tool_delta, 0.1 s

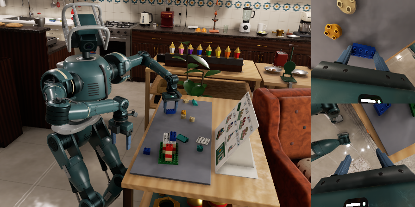R -140 725 1195, 1 100 0, 84 0 -54, 75. L 121 780 1727, -1 100 0, -95 -1 -31, 62. Base. Camera 811, 1 39 92, 100 -3 0

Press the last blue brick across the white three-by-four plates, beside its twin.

R500500500500500500500 L506503493500500499490 B500500500
